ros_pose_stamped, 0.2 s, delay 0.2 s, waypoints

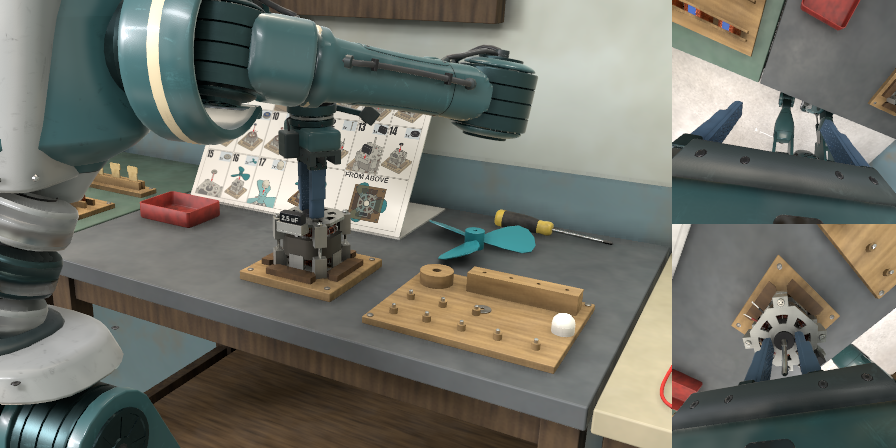R 378 -189 106, 0 0 -100, -73 -68 0, 31. L 320 200 244, 0 0 -100, 0 -100 0, 110. Base. Camera -601 -594 435, 89 33 -32, 35 -93 1
right_pose: {position: {x: 0.3783, y: -0.1886, z: 0.1061}, orientation: {x: 0.917, y: -0.398, z: 0.000, w: 0.002}}
right_gripper: {position: 0.0311}
left_pose: {position: {x: 0.3197, y: 0.2001, z: 0.2443}, orientation: {x: 1.000, y: 0.000, z: 0.000, w: 0.000}}
left_gripper: {position: 0.1100}
base: {forward: 0.0000, left: 0.0000, turn_left: 0.000}

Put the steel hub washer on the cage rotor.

right_pose: {position: {x: 0.3782, y: -0.1887, z: 0.1290}, orientation: {x: 0.916, y: -0.402, z: -0.001, w: 0.002}}
right_gripper: {position: 0.0328}
left_pose: {position: {x: 0.3198, y: 0.1999, z: 0.2447}, orientation: {x: 1.000, y: 0.000, z: 0.000, w: 0.000}}
